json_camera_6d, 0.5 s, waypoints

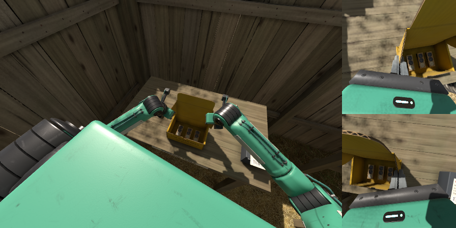R 224 42 691, 6 18 98, 100 5 -7, 2. L -4 -9 759, 35 13 93, 77 52 -36, 2. Base. Camera 1567, 0 -60 -80
{"right": {"position": [0.224, 0.042, 0.691], "rotation": [0.059, -0.982, 0.181, 0.996, 0.047, -0.071], "gripper": 0.002}, "left": {"position": [-0.004, -0.009, 0.759], "rotation": [0.533, -0.842, -0.081, 0.771, 0.524, -0.361], "gripper": 0.002}, "base": [0.000, 0.000, 0.000]}

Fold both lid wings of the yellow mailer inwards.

{"right": {"position": [0.196, 0.072, 0.697], "rotation": [0.342, -0.935, -0.092, 0.904, 0.354, -0.241], "gripper": 0.000}, "left": {"position": [0.011, 0.031, 0.760], "rotation": [0.182, -0.944, -0.275, 0.943, 0.246, -0.222], "gripper": 0.000}, "base": [0.000, 0.000, 0.000]}
